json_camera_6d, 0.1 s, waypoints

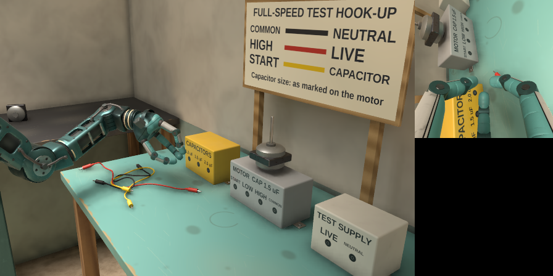R -86 49 1082, 73 68 -10, -57 67 48, 22, tips 0 -20 152, 17 10 152, -16 10 152. Base. Camera 1341, 0 -95 -32
{"arm": {"position": [-0.086, 0.049, 1.082], "rotation": [-0.391, 0.293, -0.873, -0.565, 0.672, 0.479], "gripper": 0.022, "thumb": [0.000, -0.020, 0.152], "index": [0.017, 0.010, 0.152], "middle": [-0.016, 0.010, 0.152]}, "base": [0.000, 0.000, 0.000]}

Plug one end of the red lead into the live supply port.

{"arm": {"position": [-0.085, 0.078, 1.091], "rotation": [-0.388, 0.293, -0.874, -0.573, 0.666, 0.478], "gripper": 0.022, "thumb": [0.000, -0.020, 0.152], "index": [0.017, 0.010, 0.152], "middle": [-0.016, 0.010, 0.152]}, "base": [0.000, 0.000, 0.000]}
